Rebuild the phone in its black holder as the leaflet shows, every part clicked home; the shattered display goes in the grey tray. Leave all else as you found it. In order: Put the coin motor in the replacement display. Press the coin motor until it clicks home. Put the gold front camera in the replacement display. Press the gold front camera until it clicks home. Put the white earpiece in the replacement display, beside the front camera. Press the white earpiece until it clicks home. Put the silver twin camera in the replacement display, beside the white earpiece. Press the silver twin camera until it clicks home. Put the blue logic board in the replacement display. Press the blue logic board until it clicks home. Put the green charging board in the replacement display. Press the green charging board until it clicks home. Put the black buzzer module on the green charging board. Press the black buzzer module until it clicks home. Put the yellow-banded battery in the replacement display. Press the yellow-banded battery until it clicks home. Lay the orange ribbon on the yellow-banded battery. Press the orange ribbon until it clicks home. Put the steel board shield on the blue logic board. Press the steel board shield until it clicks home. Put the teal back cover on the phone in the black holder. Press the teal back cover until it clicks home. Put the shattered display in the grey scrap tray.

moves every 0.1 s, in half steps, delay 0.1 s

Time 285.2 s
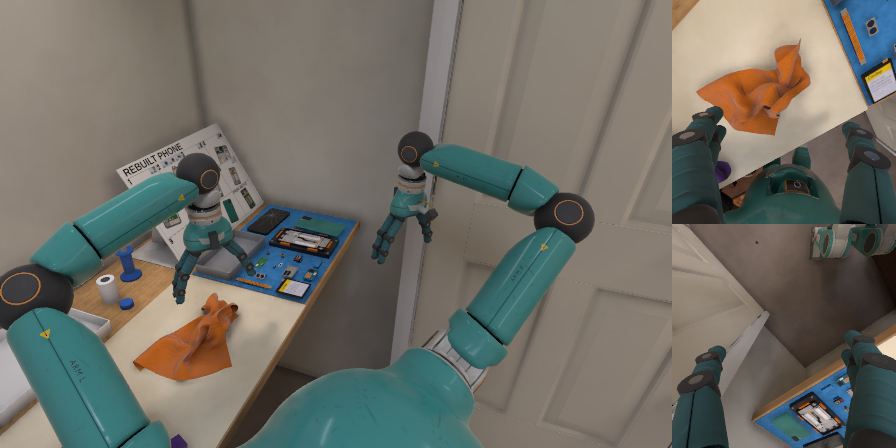C530 R542631453500600500415500447126t500425646i512574647m488574647e601587409 L442632418500600500584500554126t500575645i512426647m488426647e398594360

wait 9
R500498500t500501500i500499500m500499500
R500490500t500509500i500491500m500491500e499502504
R500484500t500512500i500488500m500488500e499504507
R500488500t500511500i500489500m500489500e500504506
Rt500508499i500490499m500490499
Rt500507500i500489500m500489500
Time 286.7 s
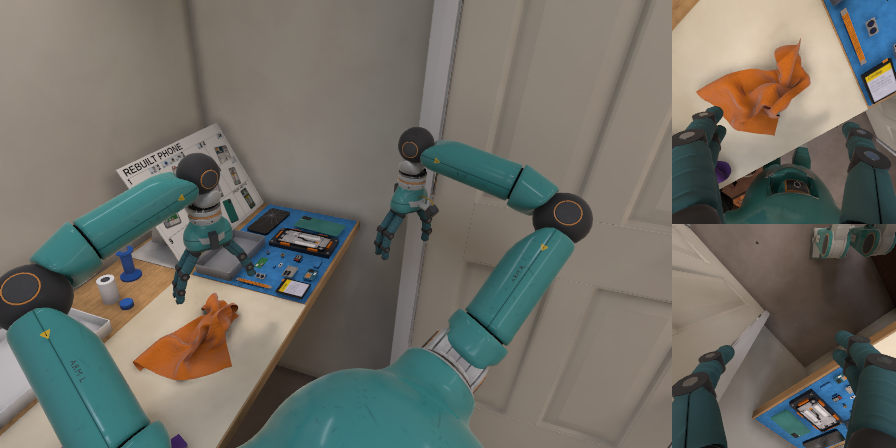C530 R542628453500600500415500447107t500437646i512561647m488561647e601588410 L442632418500600500584500554126t500575645i512426647m488426647e398594360

Rt500506500i500489500m500489500
Rt500506500i500488500m500488500
R500498500t500507500i500489497m500489497 L500498500
R501488498t500508499i500489492m500489492e497482492 L501488498e498502506
R501476498t500508500i500488486m500488486e496464483 L501476498e498498509
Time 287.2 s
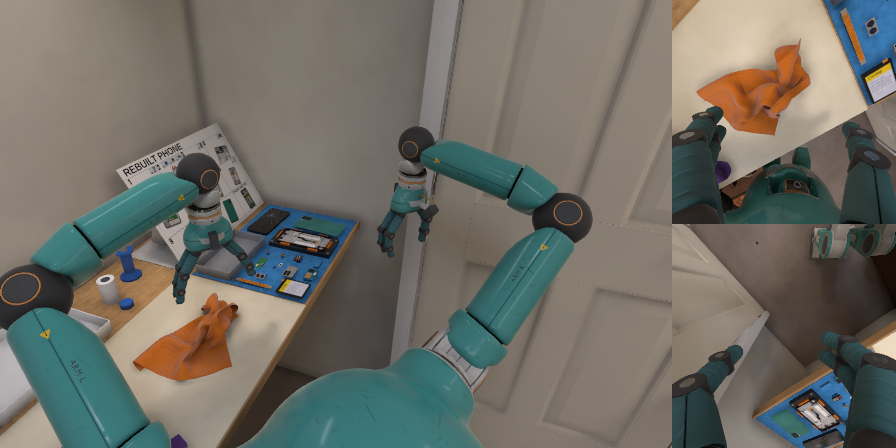C530 R542628453500600500415499447080t500447646i512544645m488544645e600587410 L442631418500600500584500554126t500575645i512426647m488426647e398594361

R501464498t500509498i500488487m500488487e495450482 L501466498e501488508
R498458499t500509494i500489491m500489491e493446483 L500456500e505478507
R500448500t500509490i500489496m500489496e490444484 L500448500502500501500e508472507
R500452500502500501500t500510487i500491499m500491499e493448486 L500452500e505472504
R500456500t500511489i500487499m500487499e495450488 L500456500e506470502
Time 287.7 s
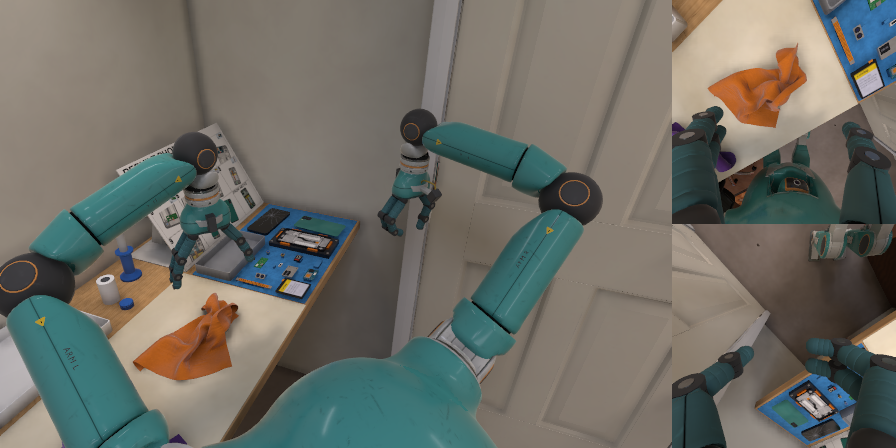C530 R542616452500600500415500447048t500461638i512526631m488526631e598573405 L442619417500600501584500554126t500575645i512426647m488426647e400588362

R500458500t500509493i500489500m500489500e495452490 L500458500e504468501
R500458500t500507497i500495500m500495500e494452492 L500458500e506466500
R500458500t500506500i500496500m500496500e494452492 L500458500e506466500
R500460500t500505500e494454492 L500460500e506466500
R498460499t500507500e494454492 L500460500e506466500
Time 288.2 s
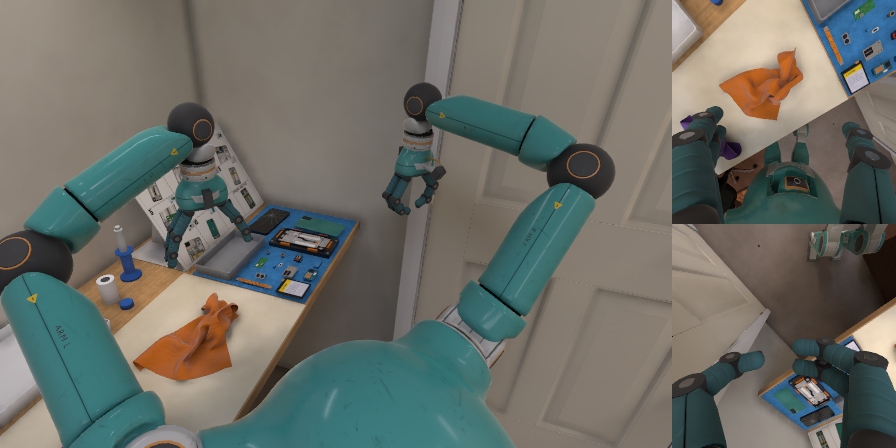C530 R542605452499600500415499447024t500474629i512515631m488515631e597560403 L442608417500600501584500554126t500575645i512426647m488426647e401579363

R498458499t500507500e494454492 L500458500e506466500
R500462500t500506500e495454493 L500462500e504466498
R502460501t500506500e495452493 L500462500e504464498
R500458500t500501499i500499499m500499499e494450492 L500458500e505462497
R500458500t500505497i500495498m500495498e492448491 L500458500e507462498
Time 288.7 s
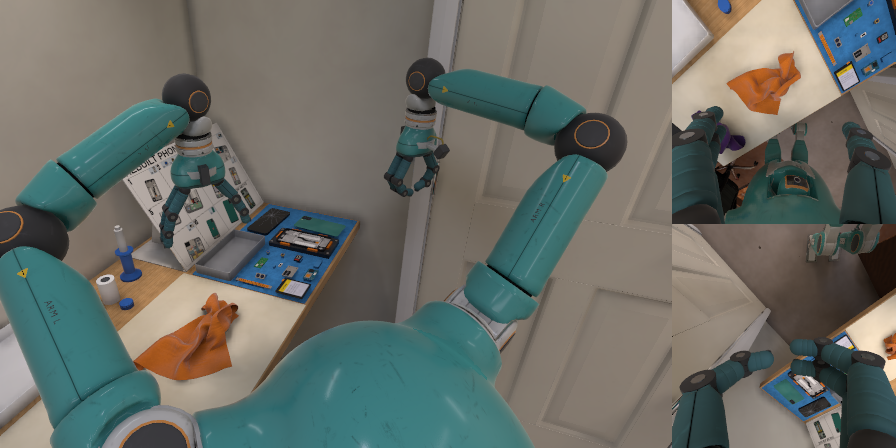C530 R542593452499600501415499447014t500483630i512514631m488514631e595547400 L442597417500600501584500554126t500575645i512426647m488426647e403569362

R500460500t500502500i500501500m500501500e492448491 L500460500e507464498
R499464502i500501501m500501501e491448492 L500462500e507466498
R499472502e492450493 L499472502e503470497
R499484502498500499500e493458496 L497486503498500499500e501480498
R497498503e493478499 L499500502e500496503
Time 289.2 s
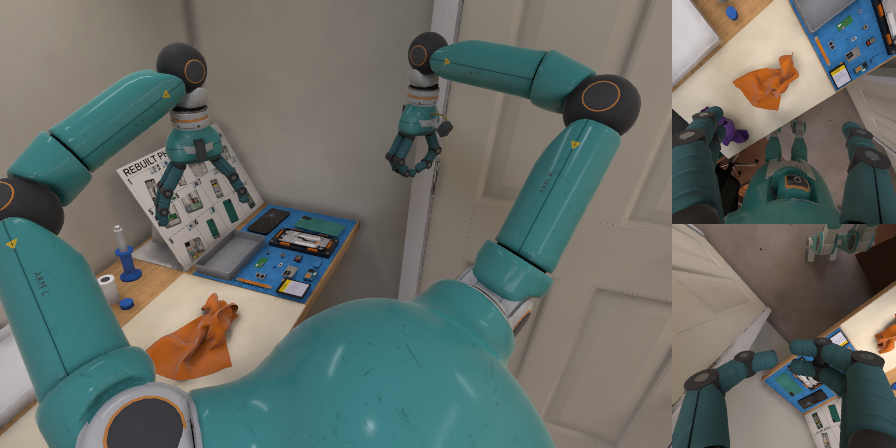C530 R542584452499600500415500447011t500485629i512513631m488513631e593533398 L442587417500600501584500554126t500575645i512426647m488426647e404561362

Re494496500 L499504502
hold
hold
L501496498
B500500501
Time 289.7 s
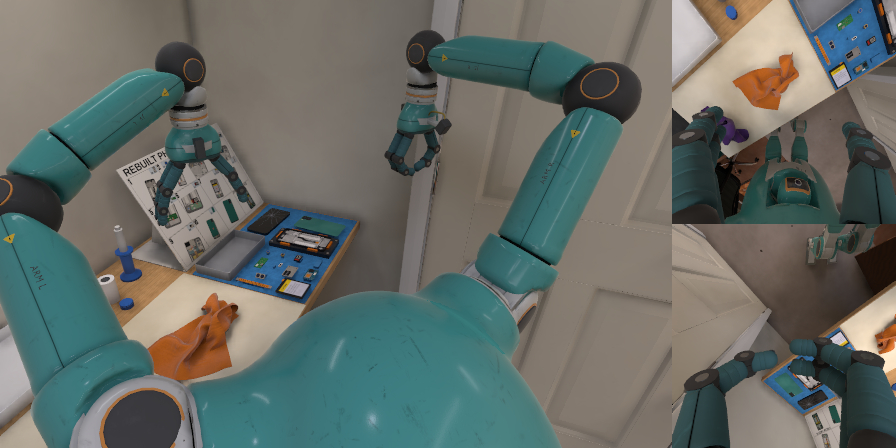C530 R542584453500600500415500447011t500485629i512513631m488513631e592533398 L442588418500600500584500554126t500575645i512426647m488426647e404562362

B501498508
B502495519
B503492532
B504490545
B505488556
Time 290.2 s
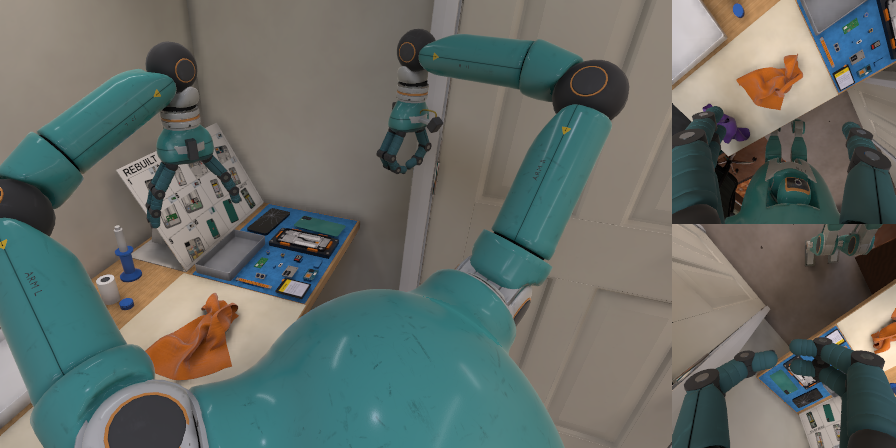C530 R534584456500600500419500441011t500485629i512513631m488513631e587533407 L437588414500600500580500559126t500575645i512426647m488426647e403562354

B506486564
B507484570
B507483574
B508482577
B508482576
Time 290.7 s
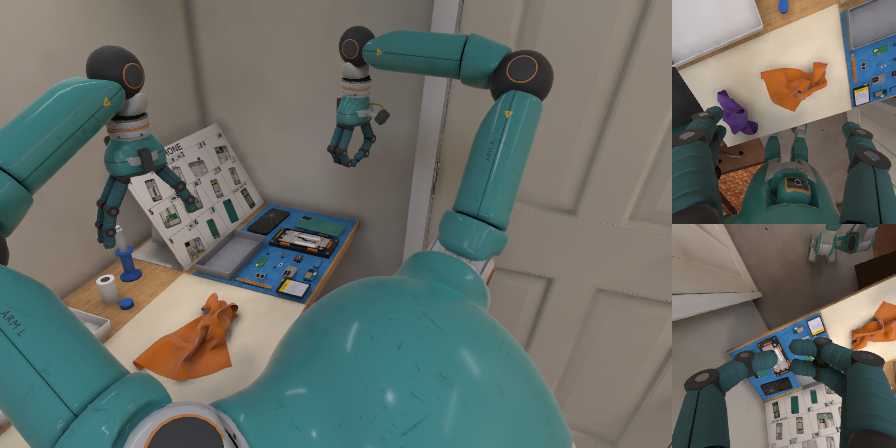C530 R508584464500600500434500425011t500485629i512513631m488513631e572533426 L422588401500600500565500576126t500575645i512426647m488426647e402562337

B507483573
B506485568
B506487561
B505489551
B504491540
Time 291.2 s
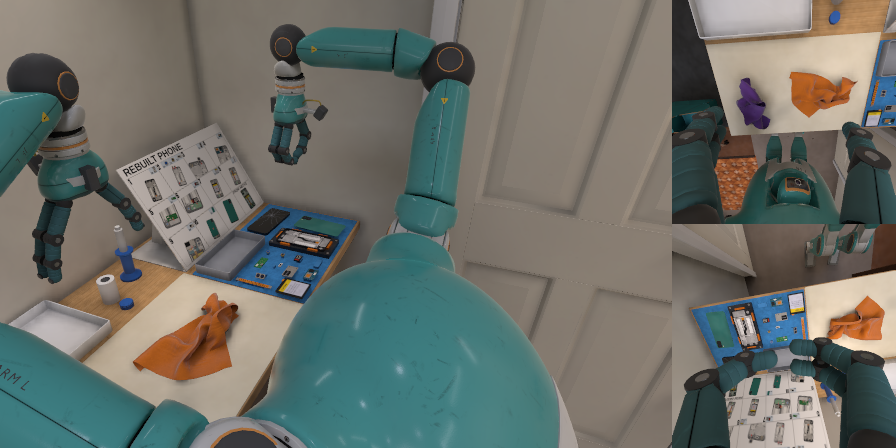C530 R473584465500600500458500409011t500485629i512513631m488513631e543533448 L409588381500600501541500591126t500575645i512426647m488426647e408562312

B503493528
B501496515
hold
hold
hold
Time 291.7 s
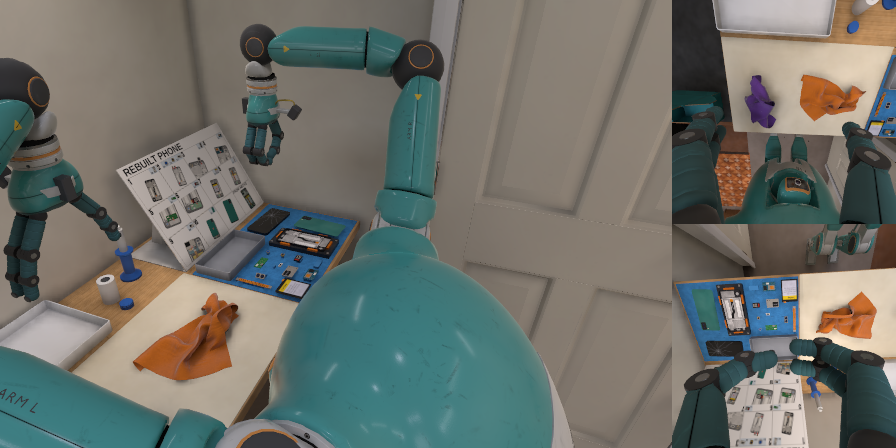C530 R465584464500600500465500406011t500485629i512513631m488513631e538533451 L406588375500600500534500594126t500575645i512426647m488426647e410562308

hold
hold
hold
R500500497499498502500
R498502493495498503500
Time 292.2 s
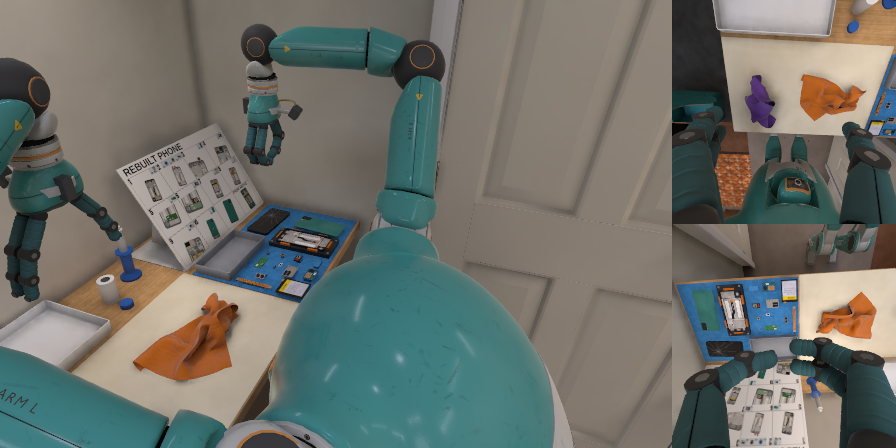C530 R465584464500600500465500406011t500485629i512513631m488513631e538533451 L406588375500600500535500594126t500575645i512426647m488426647e410562308

R496504489489496506500e506502502
R493506486486494509500e510502501
R493506481484490512500e513506503
R491506476480490514500e516508509
R488504474476488519500e518510510
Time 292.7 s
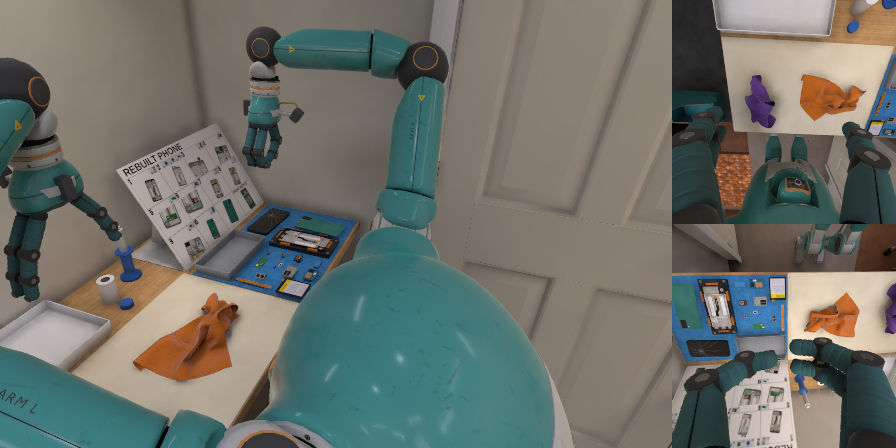C530 R463585460493599490470488405011t500485629i512513631m488513631e540534452 L406588375500600500535500594126t500575645i512426647m488426647e410562308

R484500470472488523500e519512511
R481498464469488526500e521516513
R478492462468488531500e524518515
R475486462467490535500e525520517
R472480465464492538500e525522517
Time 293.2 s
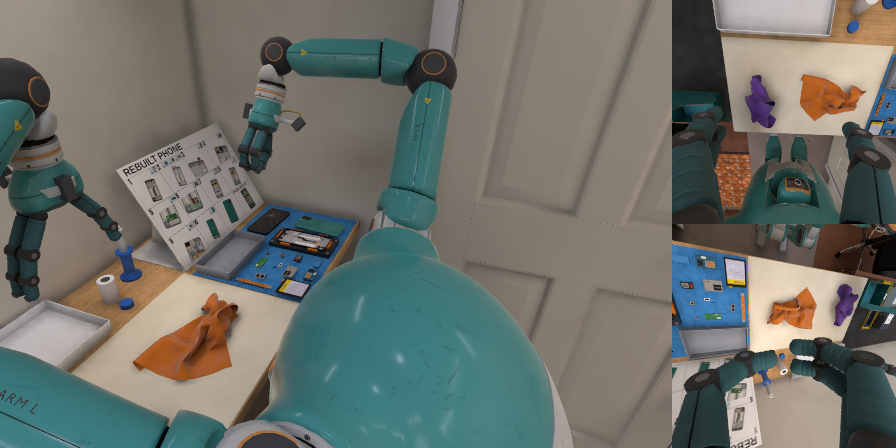C530 R457585450472587460489456411011t500485629i512513631m488513631e547538456 L406588375500600500534500594126t500575645i512426647m488426647e410562308

R469472468462494541500e524524518
R467466471461496545500e524526521
R465458480461502548500e526530522
R462454488462508547500e523532523
R462452498462512547500e520534523
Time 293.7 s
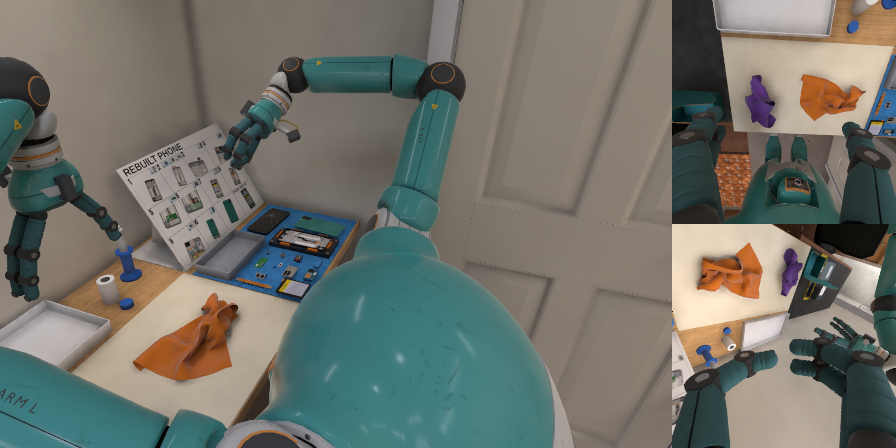C530 R449576442447555436513431429011t500485629i512513631m488513631e552544460 L406588375500600500534500594126t500575645i512426647m488426647e410562308

R461452511461518545500e517536523
R462458525462524541500e516538524
R461468535463530534500e512538526
R461480545464534527500e507538525
R461498551464536517500e502540525
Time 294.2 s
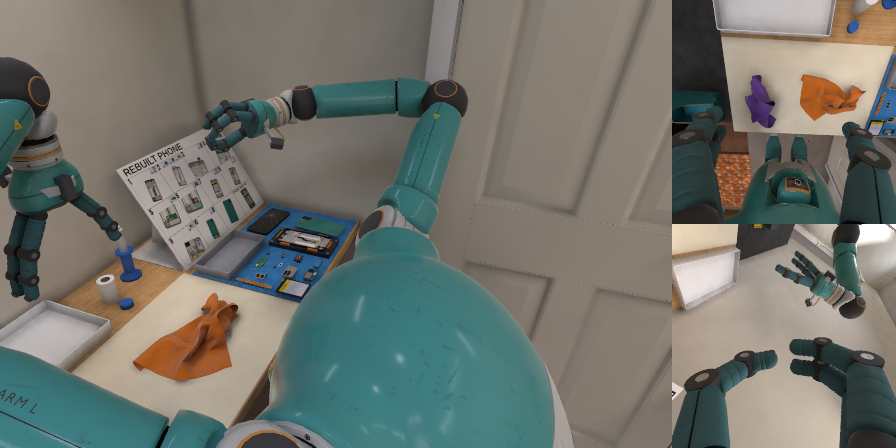C530 R437563447420503440532418453011t500485629i512513631m488513631e556556468 L406587375500600500534500594126t500575645i512426647m488426647e410562308

R461520551467536508500
R462540547469536499500
R463562537471532488500e489538525
R466582524473528476500e487538524
R469600505476522466500e483534522
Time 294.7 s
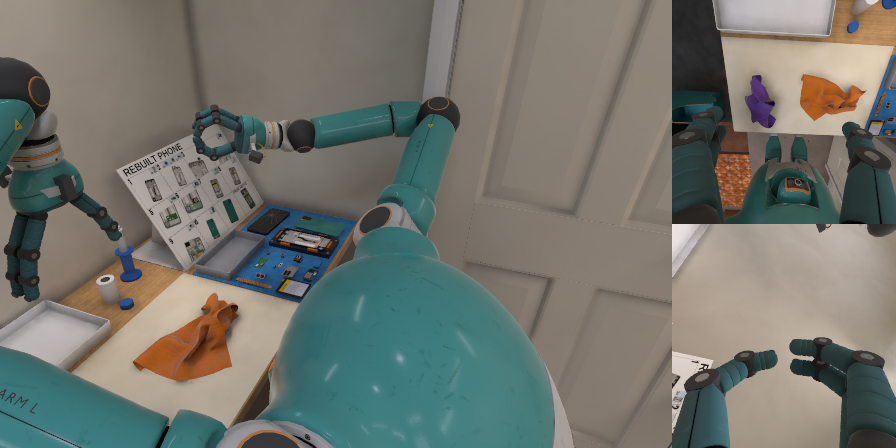C530 R426573460405490469519406470011t500485629i512513631m488513631e554566475 L406588375500600500534500594126t500575645i512426647m488426647e410562308

R476616485483514459500e480530523
R487624470494506449500e474526520
R496616468506498447500e476518516
R507596477518492449500e477512512
R515572492528490456500e479508508
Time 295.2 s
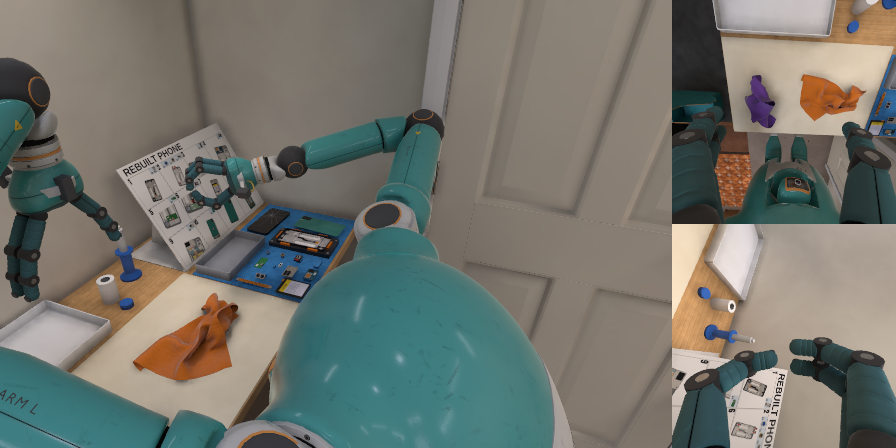C530 R421604454407529477477406475011t500485629i512513631m488513631e548572479 L406588375500600500534500594126t500575645i512426647m488426647e410562308

R521556503534486458500e483504507
R528548511533486460500e485502505
R534542513531484461500e485502505
R536534513530482463500
R541528514529482464500
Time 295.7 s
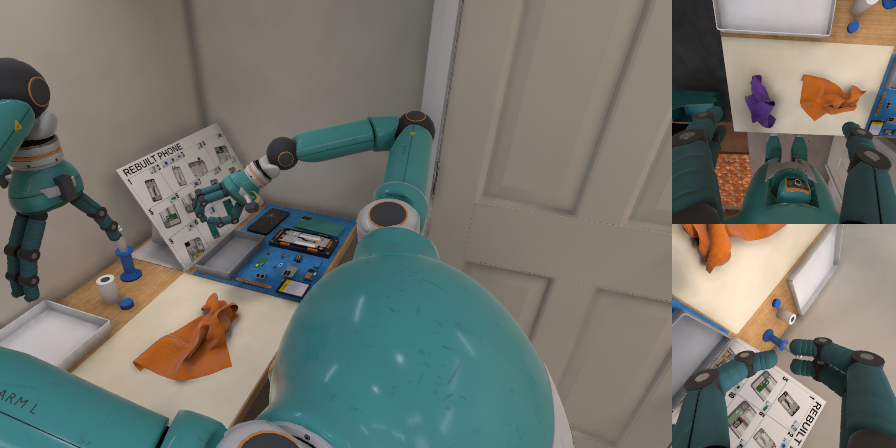C530 R429619456428567480451431446011t500485629i512513631m488513631e544573481 L406588375500600500534500594126t500575645i512426647m488426647e410562308

R545524515526482464500
R546516514525480466500
R546510514522480466500
R548506512520480467500
R548502512518480470500
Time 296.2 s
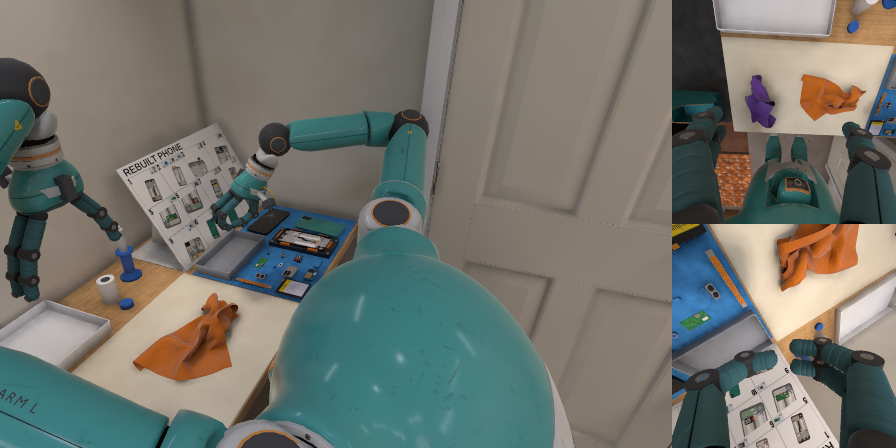C530 R440624459454588486446460426011t500485629i512513631m488513631e541572481 L406588375500600500534500594126t500575645i512426647m488426647e410562308

R546498514515482471500
R543494511514484472500
R542492510512484474500
R539490510510484477500
R533490510507486480500
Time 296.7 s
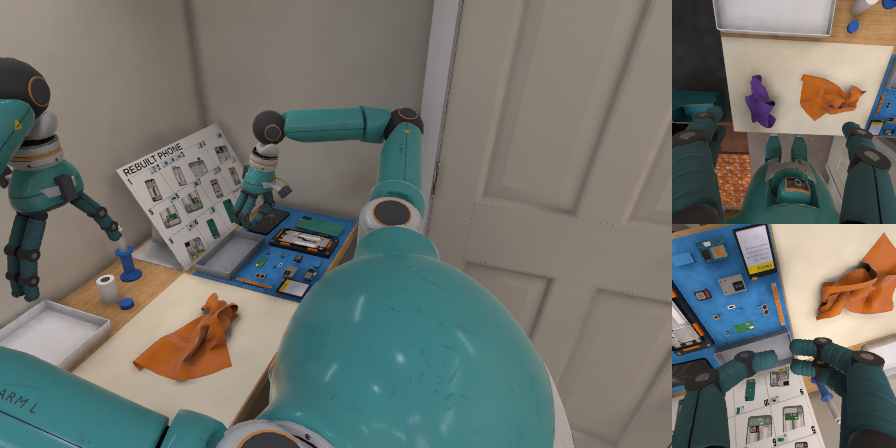C530 R455623463482598494454486412011t500485629i512513631m488513631e538571482 L406588375500600500534500594126t500575645i512426647m488426647e410562308

R530490508507488482500
R526490507506490484500
R522490506505492486500
R519492506504492490500
R514494505504494493500
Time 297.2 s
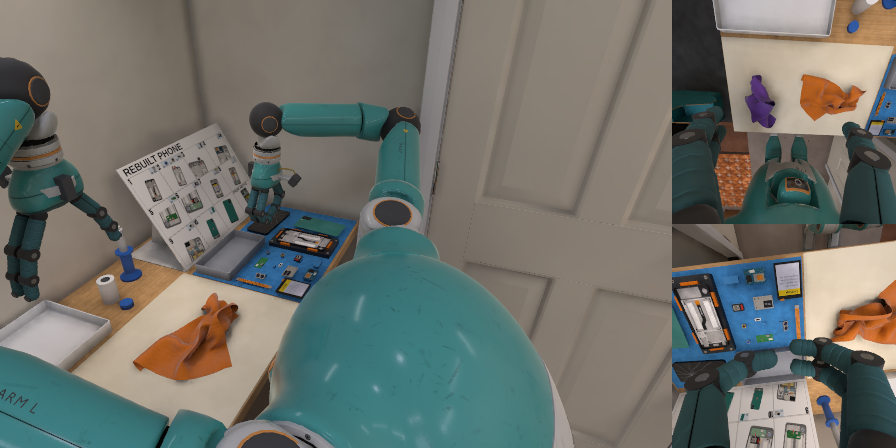C530 R462621465497600499462497408011t500485629i512513631m488513631e537571482 L406588375500600500534500594126t500575645i512426647m488426647e410562308

R509496502502498494500
R503498500
hold
hold
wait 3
R496514510500496500500t500502499i500499499m500499499
